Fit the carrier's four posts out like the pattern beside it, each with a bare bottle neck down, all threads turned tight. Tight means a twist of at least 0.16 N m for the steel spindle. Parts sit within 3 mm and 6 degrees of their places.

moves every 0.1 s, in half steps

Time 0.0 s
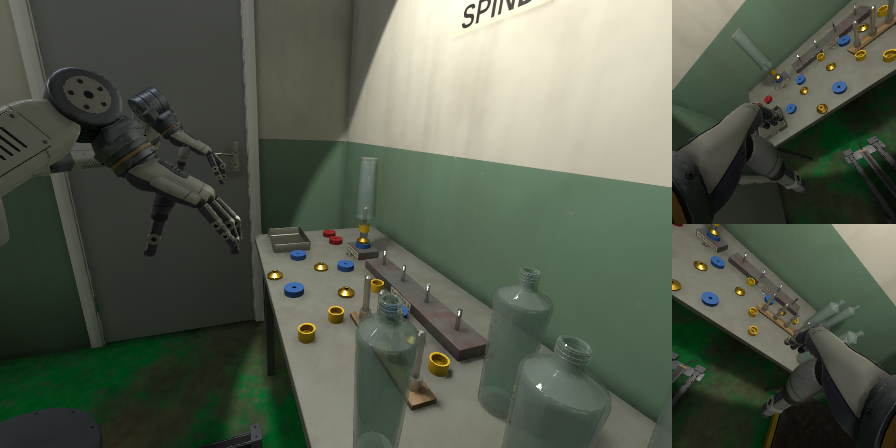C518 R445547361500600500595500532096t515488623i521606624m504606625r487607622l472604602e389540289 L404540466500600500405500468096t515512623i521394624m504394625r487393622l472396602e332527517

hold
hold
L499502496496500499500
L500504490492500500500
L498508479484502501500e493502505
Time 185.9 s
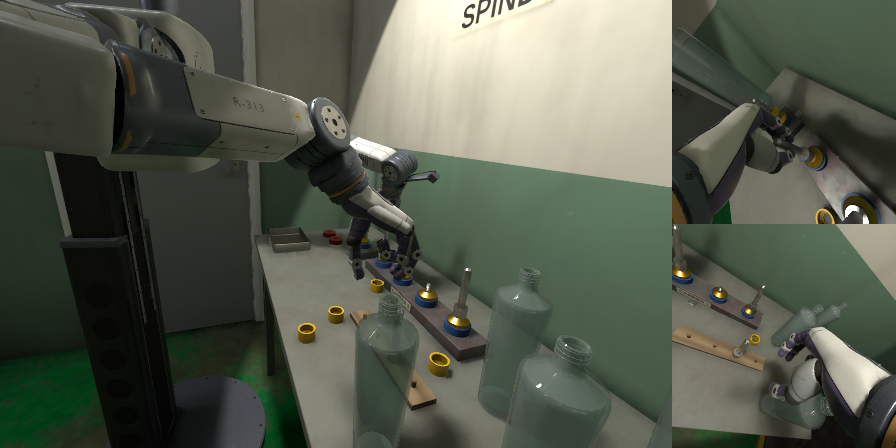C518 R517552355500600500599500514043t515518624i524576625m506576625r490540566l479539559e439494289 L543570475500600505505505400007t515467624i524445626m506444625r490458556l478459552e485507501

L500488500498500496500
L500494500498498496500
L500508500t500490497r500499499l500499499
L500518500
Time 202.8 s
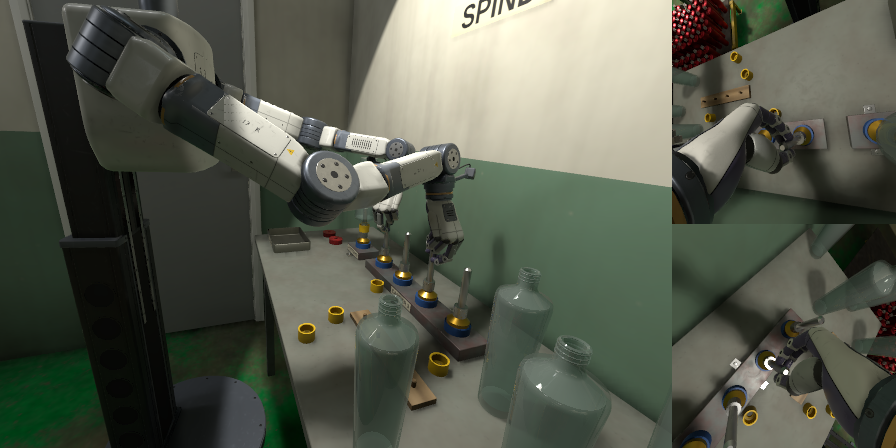C518 R562571420486590541531543415012t513534625i523559625m505562626r490543556l478542551e495525371 L543571475534590527569457558012t515467624i524441625m506438626r490457556l478459551e480507516

R492500498502636502500e514476514 L498498508502634500500t498487495i499507497m500509495
R492500502502636502500e501494532 L500498508502634500500m500509496
R492500504502632502500e495506542 L502498508502628500500t498489496i499506498m500508496
R494498504502604502500t504518494e493510542 L502498506500602500500t498493498i499504499m500508497
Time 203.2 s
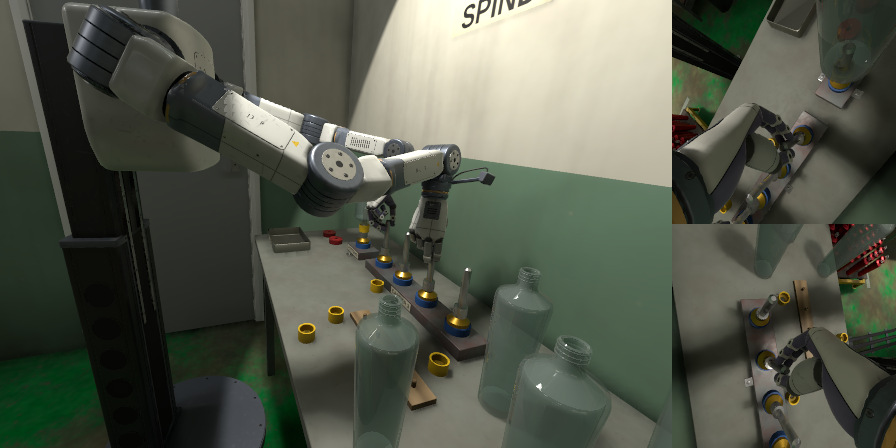C518 R562571420523590537455543422012t513534624i523559625m505563626r490543556l478542551e496522376 L543571475543590493589457485012t515466623i525442625m506438625r490457556l478459551e480504517

R498498504502576500500e481524554 L502498504500574500500
R498498502502546500500e475530558 L502498502500546498500t498491497
R498500500502524500500 L502498500500524498500t498489496i498505498
Lt498492497m500507497
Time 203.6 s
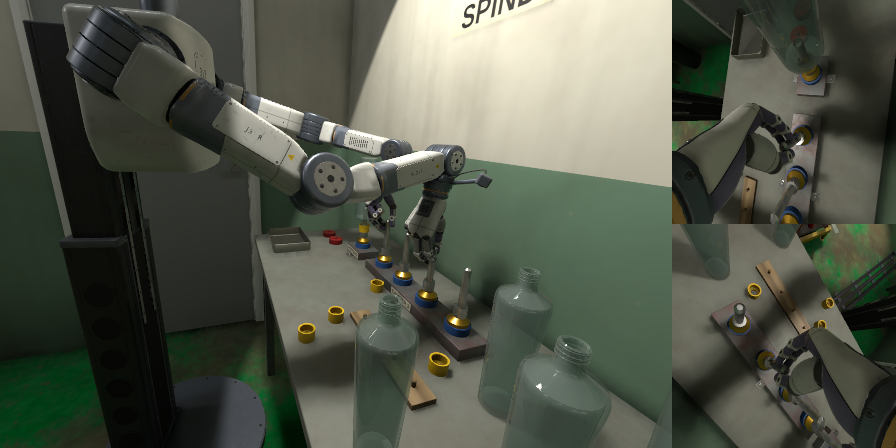C518 R562571420534590526430543443012t513534624i523560625m505563626r490543556l478542551e492526385 L543571475537590477578457455012t514467624i524441625m506438625r490457556l478459551e480502518

Lt499490497m500508497
Lt499489496i499506498m500509496
R500500500502498498500t504513496i499495498m500492496 L500498498502496498500t499491497i499505498m500507497
R500500498502484498500t501504499i500498500m500497499 L500498498500484498500t500497499i500502499m500502499
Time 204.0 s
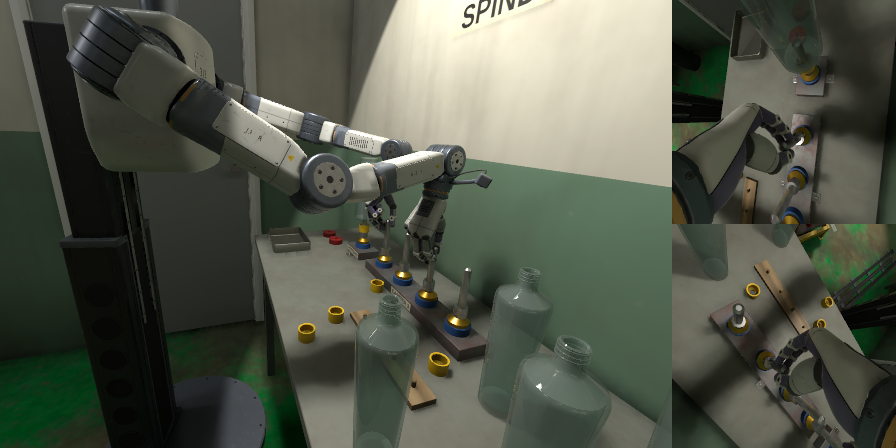C518 R562571420534590526429543444012t513534624i523560625m505563626r490543556l478542551e492526385 L543571475537590478578457455012t514467623i524441625m506438625r490457556l478459551e480502518

R502500498502464498500t500499500i500501500m500501500 L500498496500464498500t500501500i500499500m500499500
R504498496502434500500t500497500i500503500m500504500 L498498494500436500500t500504500i500497500m500497500
R506500496502408500500t500496500i500505500m500505500 L498500492500410500500i500497500
R508500496500388500500e511490448 L498502492500390500500m500498500e500512492
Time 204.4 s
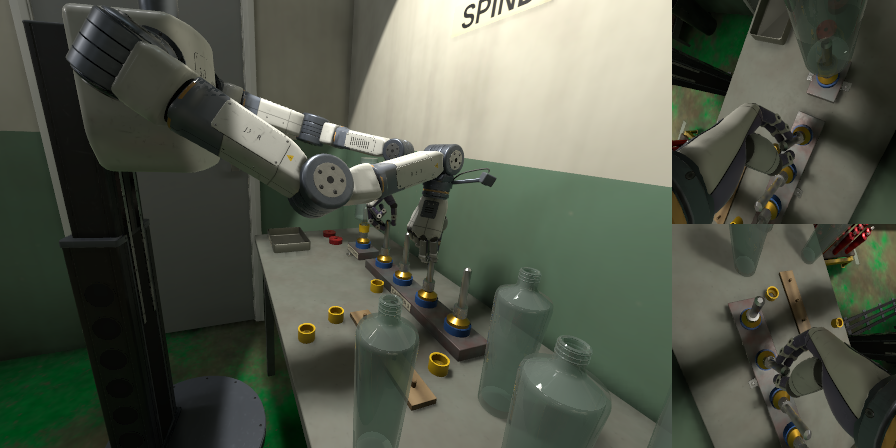C518 R562571420522590537455543422018t513531625i523563625m505566626r490543556l478542551e493527381 L543570475543590493589457485018t514469623i524438625m506435625r490457556l478459551e480504517

R508500498500376500500t500496500i500501500m500501500r500499501l500499501e523468426 L500502492500380500500t500501500m500499500e498510494
R508498500500370500500t501498500i500501500r500497503l501498503e527458424 L502500492500372500500i499500500e498510496
R506500500500370500500m501499500r500498506l500498505e519464438 L502500492500370500500e496514500
R506502502502370502500r500499504l500499503 L504500494500372500500e492512506
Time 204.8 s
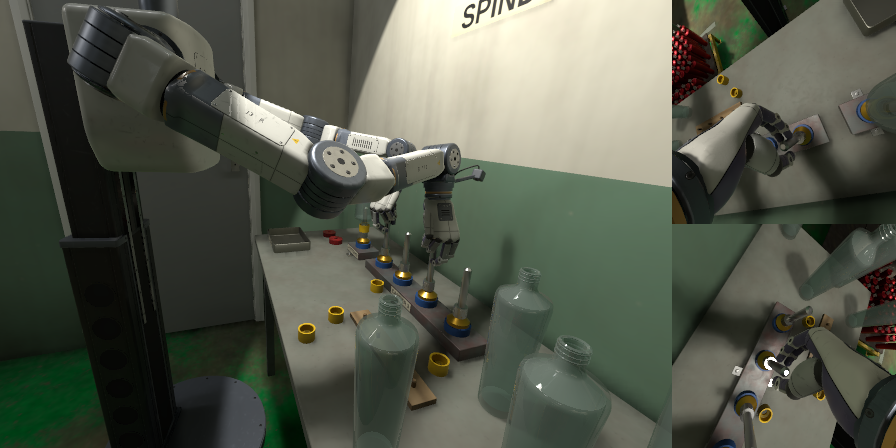C518 R562571420488590542525543413023t514528625i523565625m505567626r490540559l479540554e497521369 L543571474535590526573457553020t514470623i524437625m506434625r490457556l478459551e480506516

R506500504502370500500t501500500m501499500r500500503l500500502 L506500496500372500500
R506500506500370500500r500500502l501500502 L508500498500372498500
R504500508500368498500 L508500498500370498500
R504500508500368500500r500500502 L508500500500370498500
